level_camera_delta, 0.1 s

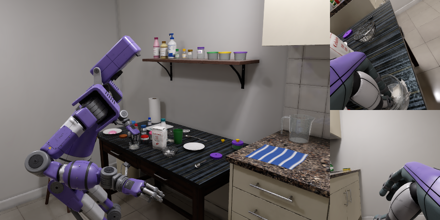R -39 559 908, 82 58 -3, 34 -52 -78, 35, tips 15 22 124, 24 72 125, 6 72 125, -10 40 66. L -241 677 1812, 0 100 0, -84 0 55, 0, tips 14 -36 125, 17 -49 125, 6 -45 63, -10 -43 55. Base. Camera 710, -1 23 97, 100 2 0

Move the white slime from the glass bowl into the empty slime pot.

R500500500500500500499t500500500r500500499 L500503500500500500500t502486496i502513495m500501501r500501500 B500500500
